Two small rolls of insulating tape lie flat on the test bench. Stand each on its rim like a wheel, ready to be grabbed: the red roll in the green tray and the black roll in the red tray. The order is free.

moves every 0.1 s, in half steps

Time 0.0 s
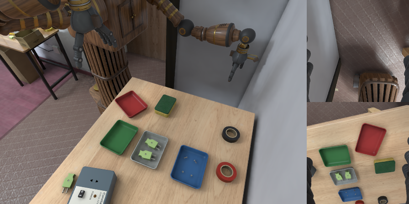C549 R444585388500600500555500584126t500425645i523574647m500574647r477574647e364558386 L612681470500600500445500416126t500576645i523426647m500426647r477426647e541633517

Rt500501500i500501499m500499500r500501499
Rt500498498i500514493m500496500r500514493
Ri500518491m500495501r500518491
Rt500499498i500518490m500494501r500518490
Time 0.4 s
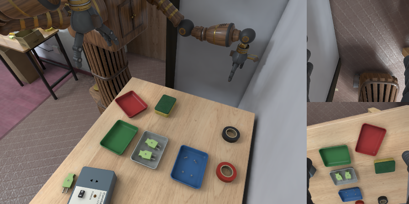C549 R444585388500600500555500584126t500424644i523587640m500570647r477587640e364558386 L612681470500600500445500416126t500576645i523426647m500426647r477426647e541633517

Rt500502500i500517489m500493501r500517489
Rt500504501i500514489r500514489
Rt500505501m500494500
Rm500494500
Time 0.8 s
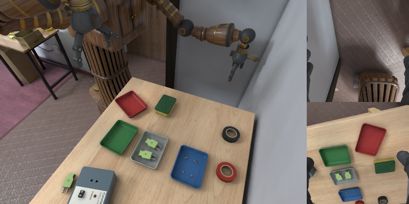C549 R444585388500600500555500584116t500428644i523600632m500562648r477600632e364558386 L612681470500600500445500416126t500576645i523426647m500426647r477426647e541633517

Ri500505495m500494500r500505495
Rt500504500m500494499
Rt500506500m500494499
Rt500507500m500494499
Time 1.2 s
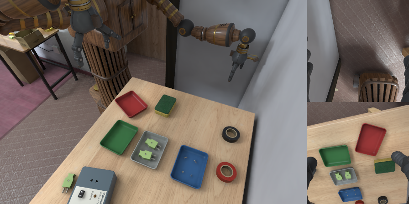C549 R444585388500600500555500584104t500433645i523602630m500554647r477602630e364558386 L612681470500600500445500416126t500576645i523426647m500426647r477426647e541633517

Rt500508500m500494499
Rt500508500
R513502493500498494500t500509500
R535506479502496487500t500507500
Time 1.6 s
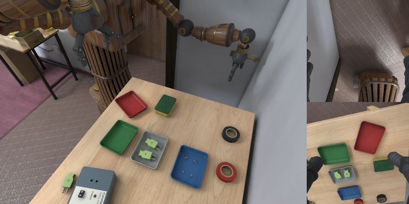C549 R446586387503600500554498584090t500442645i523602630m500550646r477602630e364558386 L612681470500600500445500416126t500576645i523426647m500426647r477426647e541633517

R555510465505494479500t500505500
R568510456508494473500
R577510450511494468500
R580508447512494466500
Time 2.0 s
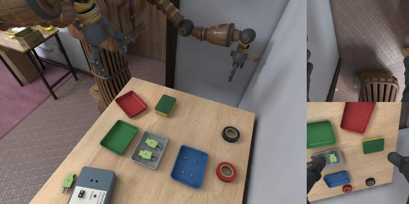C549 R463588377523597508548481586087t500445645i523602630m500549646r477602630e367553386 L613681470500600500445500416126t500576645i523426647m500426647r477426647e541633517

R582510448514496465500
R577510450513498464500
R577510453510500464500 L497496503
R584514452508500462500 L501498501
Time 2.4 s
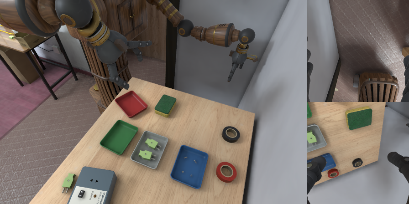C549 R479591366546587517540462584087t500445645i523602630m500549646r477602630e371546386 L612681469500600500445500416126t500576645i523426647m500426647r477426647e541634516

R585518453506500462500 L504500502
R581520457504502461500 L504500504
R572522463503504462500
R562524467500506462500 L499496499
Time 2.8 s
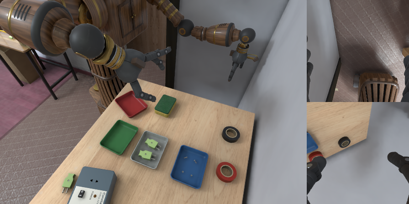C549 R497596358568570519528450582087t500445645i523602630m500549646r477602630e380542384 L612681471500600500446500416126t500576645i523426647m500426647r477426647e541633517

R553526469500510462500 L497500494
R549528471500512462500 L499500496
R542526475498514463500
R533522480498516466500 L500498500
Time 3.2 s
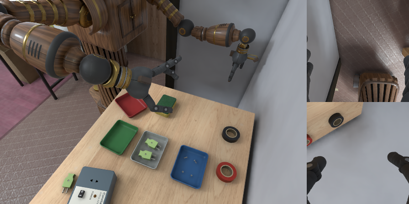C549 R507601352586549512521444580087t500445645i523602630m500549646r477602630e382549380 L612681470500600500445500416126t500576645i523426647m500426647r477426647e541633517

R525518482498520469500
R519516482497524470500
R512512481497528473500
R506506480498530477500
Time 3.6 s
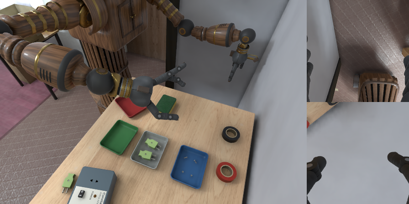C549 R511604347595530494524440577086t500445645i523602630m500549646r477602630e378562377 L612681470500600500445500416126t500576645i523426647m500426647r477426647e541633516

R503498483498526480500
R502498487499520487500
R499496487500518492500e490536501
R496496487499518493500e487552504
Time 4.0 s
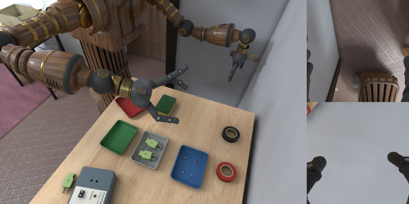C549 R511603343596521480529439573086t500445645i523602630m500549646r477602630e375571377 L612681470500600500445500416126t500576645i523426647m500426647r477426647e541633516

R492500486500522494500
R489502480503528494500
R491492476504530496500e496584507
R495490477506528500500
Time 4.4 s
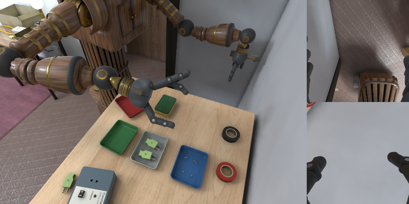C549 R509602338590519461542436564086t500445645i523602630m500549646r477602630e373587378 L612681470500600500445500416126t500576645i523426647m500426647r477426647e541633517

R496494481506522503500
R502496482507518507500
R506494480510516510500
R513496482511512515500 L500500500
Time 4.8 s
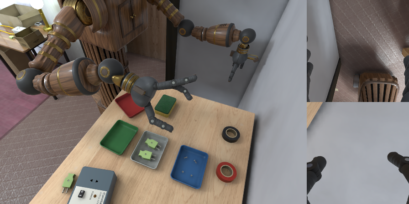C549 R510601333583528451554435554086t500445645i523602630m500549646r477602630e381610380 L613681469500600500445500416126t500576645i523426647m500426647r477426647e541633516

R519500485512508519500 L499500501
R526502490512502522500
R531504490511498523500 L497496503
R541512489510496526500 L500498497
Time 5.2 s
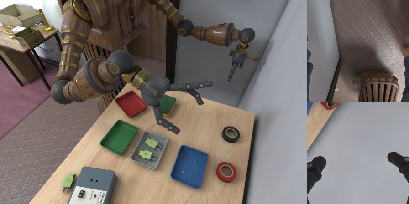C549 R517603331577545454564440548086t500445645i523602630m500549646r477602630e404626381 L612681471500600500445500416126t500576645i523426647m500426647r477426647e541634517

R553520492513494529500 L502500493
R564528501513492532500
R572534507510494534500
R577540518509496536500
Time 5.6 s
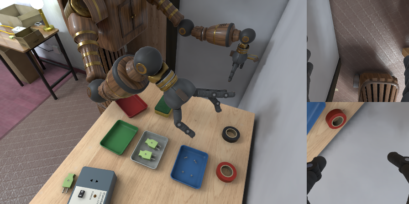C549 R532610332565566463575453547086t500445645i523602630m500549646r477602630e437630386 L613681470500600500445500416126t500576645i523426647m500426647r477426647e541633517

R575546528506496536500
R572552536500498535500
R568556543496502534500
R562552549493504531500 L496496501
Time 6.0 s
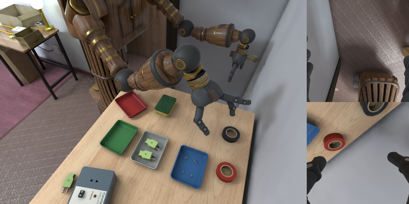C549 R546622340546581464584474548086t500445645i523602630m500549646r477602630e464628399 L612681469500600500445500417126t500576645i523426647m500426647r477426647e541634516

R566552550489502529500 L503498503
R565554549484502526500 L504500504
R559550546481500521500 L503500503
R547542538484500515500 L501498501
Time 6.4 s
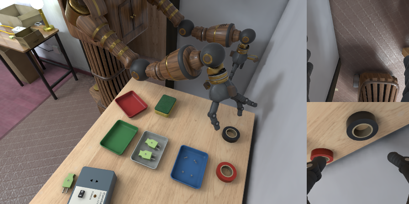C549 R560634350531584454587495549086t500445645i523602630m500549646r477602630e478628415 L613681469500600500445500416126t500576645i523426647m500426647r477426647e541633516

R534532531487500509500
R518518519491498503500
R501504507 L497498500
R493498496 L499498493
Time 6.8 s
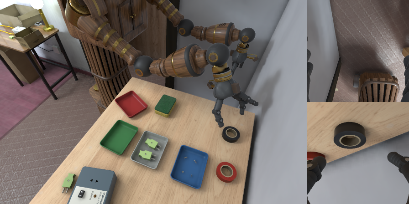C549 R564637354529582450587500550086t500445645i523602630m500549646r477602630e482629422 L612681471500600500445500416126t500576645i523426647m500426647r477426647e541633517

hold
R497500494 L499500496
R495496494500496500500
R492496488500490500500 L500498500
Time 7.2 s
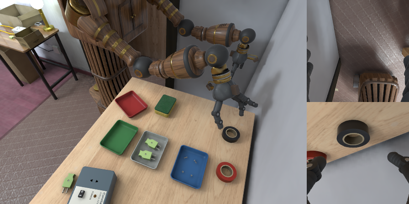C549 R562637352530582451586500552086t500445645i523602630m500549646r477602630e481629421 L612681470500600500445500416126t500576645i523426647m500426647r477426647e541633516

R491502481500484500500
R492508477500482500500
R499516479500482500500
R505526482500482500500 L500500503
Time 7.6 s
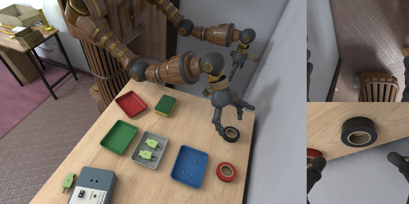C549 R562640347536582455578500562086t500445645i523602630m500549646r477602630e478630416 L612681470500600500445500416126t500576645i523426647m500426647r477426647e541633516

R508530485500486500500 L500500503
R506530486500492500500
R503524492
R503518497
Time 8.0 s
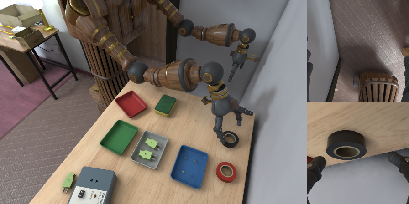C549 R563646345538582457575500567086t500445645i523602630m500549646r477602630e476631414 L613681470500600500445500416126t500576645i523426647m500426647r477426647e541633517

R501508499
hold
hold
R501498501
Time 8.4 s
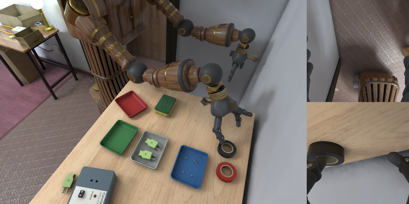C549 R563646345538582457575500566086t500445645i523602630m500549646r477602630e475631414 L612681470500600500445500416126t500576645i523426647m500426647r477426647e541633516

R504500502
hold
R500492500
R497482500
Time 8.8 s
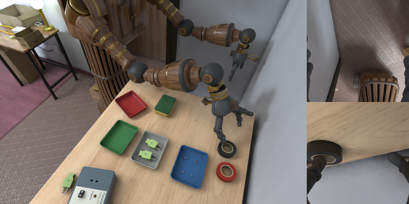C549 R563646345538582457575500566086t500445645i523602630m500549646r477602630e476631414 L613681470500600500445500416126t500576645i523426647m500426647r477426647e541633517

R497474497
R495468491
R487468480 L499498499
R480474467
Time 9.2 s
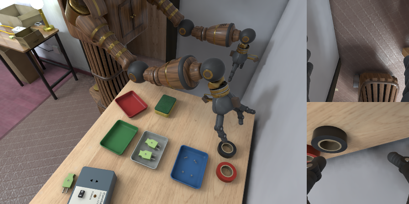C549 R562639342538582457575500566086t500445645i523602630m500549646r477602630e476629412 L612681470500600500445500416126t500576645i523426647m500426647r477426647e541633517

R477484458
R476498457
R479508460
R483516467
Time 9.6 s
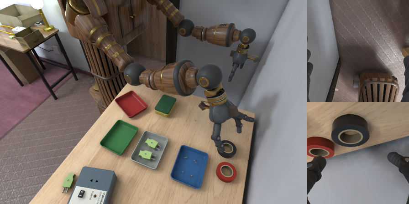C549 R557640332538582457575500566086t500445645i523602630m500549646r477602630e473626406 L613681470500600500445500416126t500576645i523426647m500426647r477426647e541633516

R488524478
R490524490
R497522497 L500498500
R499522499 L500500497
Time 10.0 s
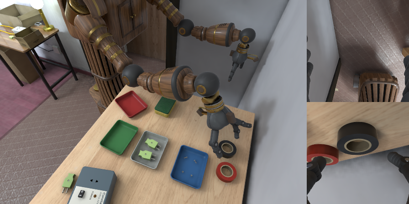C549 R556645331538582457575500566086t500445645i523602630m500549646r477602630e471628405 L612681470500600500445500416126t500576645i523426647m500426647r477426647e541633517

R499516499
hold
hold
hold
hold
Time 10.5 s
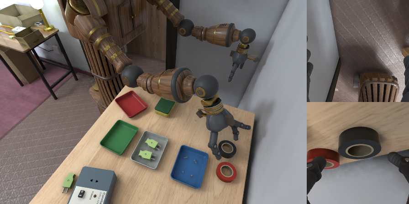C549 R556646330538582457575500566086t500445645i523602630m500549646r477602630e470628405 L612681469500600500445500416126t500576645i523426647m500426647r477426647e541633516

hold
hold
R501496504
R498496504
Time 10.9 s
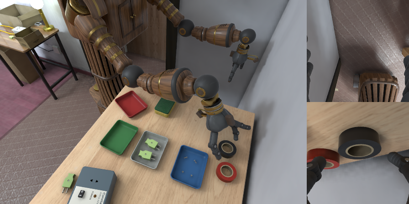C549 R556646330538582457575500566086t500445645i523602630m500549646r477602630e470628405 L612681469500600500445500416126t500576645i523426647m500426647r477426647e541633516

R498496504 L500498503
hold
L501500501
Rt500505500m500493500
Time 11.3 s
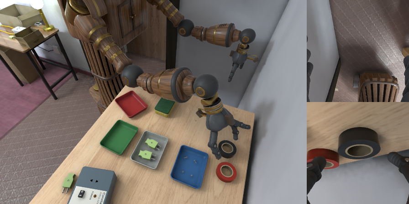C549 R556646331538582457575500566086t500445645i523602630m500549646r477602630e470628405 L612681470500600500445500416126t500576645i523426647m500426647r477426647e541633517

Rt500520500m500483500
L500498500
Rm500488500 L500498500
R500500500m500494500
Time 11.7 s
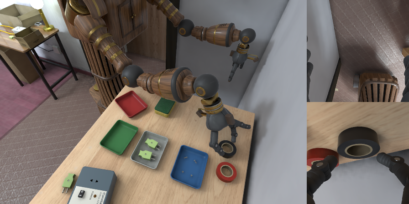C549 R556646331538582457575500566053t500463645i523602630m500533646r477602630e470628405 L612681470500600500445500416126t500576645i523426647m500426647r477426647e541633517

hold
R497498500 L499498499
hold
Rt500501500
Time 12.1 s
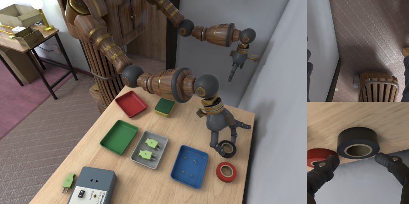C549 R556646331538582457575500567049t500465645i523602630m500531647r477602630e470628405 L612681470500600500445500416126t500576645i523426647m500426647r477426647e541633517

R499498501 L499498501
hold
hold
L500500497
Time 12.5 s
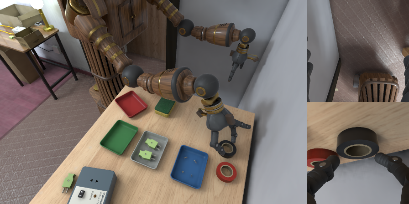C549 R556646331538582457575500566049t500465645i523602630m500531647r477602630e470628405 L612681470500600500445500416126t500576645i523426647m500426647r477426647e541633517

hold
R497498497
hold
hold
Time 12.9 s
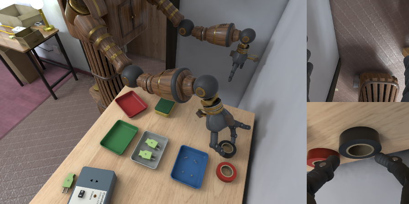C549 R556646330538582457575500566048t500465645i523602630m500531647r477602630e470628405 L612681470500600500445500416126t500576645i523426647m500426647r477426647e541633516

hold
R501498501
hold
hold
